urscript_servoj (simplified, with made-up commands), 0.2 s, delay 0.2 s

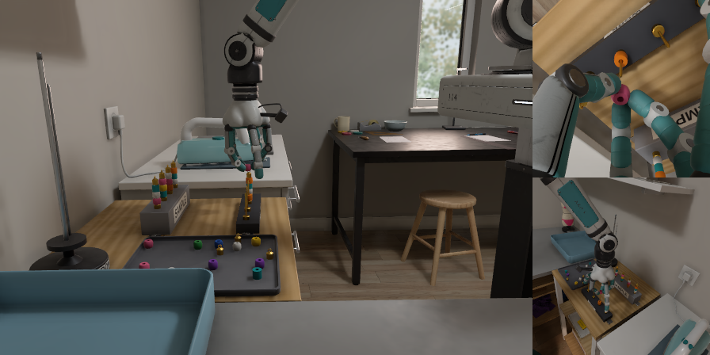R joints 27 40 101 0 39 -18, 545 -245 117, 0 0 -100, 99 -15 0, 12, tips 0 -14 146, 89 -29 145, 8 11 146, -8 11 146, -89 -29 145. Torso joints 748. Base. Camera 632 669 313, -14 -96 -24, -99 15 -2
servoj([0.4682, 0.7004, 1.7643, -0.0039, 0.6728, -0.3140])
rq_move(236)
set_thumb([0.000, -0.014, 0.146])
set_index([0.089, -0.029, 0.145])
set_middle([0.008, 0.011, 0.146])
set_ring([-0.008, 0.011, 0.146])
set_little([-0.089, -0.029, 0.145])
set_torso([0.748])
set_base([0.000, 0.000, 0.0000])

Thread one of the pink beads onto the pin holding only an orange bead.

servoj([0.4676, 0.7164, 1.7618, -0.0039, 0.6596, -0.3135])
rq_move(255)
set_thumb([0.000, -0.007, 0.142])
set_middle([0.004, 0.005, 0.143])
set_ring([-0.005, 0.006, 0.143])
